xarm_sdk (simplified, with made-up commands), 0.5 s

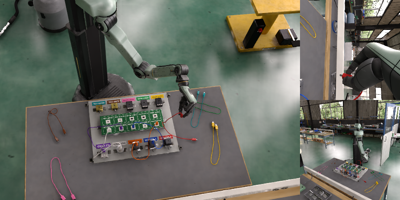R 792 -58 1091, 19 -76 -62, 98 8 20, 0, tips 22 42 149, 22 69 150, 9 54 75, -14 51 67. Base. Camera 1108 -893 2754, -27 40 -87, 74 67 8
arm.set_servo_cartesian([792.4, -58.0, 1091.4, 162.3, 49.3, 81.2])
arm.set_gripper_position(3)
arm.move_thumb(21.5, 42.0, 148.9)
arm.move_index(22.1, 69.3, 150.0)
arm.move_middle(8.6, 53.8, 75.5)
arm.move_ring(-13.9, 51.4, 67.4)
base.move(0.0, 0.0, 0.0)

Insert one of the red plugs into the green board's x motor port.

arm.set_servo_cartesian([707.5, -113.7, 1022.5, 182.4, 59.5, 110.6])
arm.set_gripper_position(2)
arm.move_thumb(22.6, 58.1, 143.8)
arm.move_index(24.0, 54.5, 144.7)
arm.move_middle(8.6, 53.8, 75.4)
base.move(0.1, 0.0, 0.0)
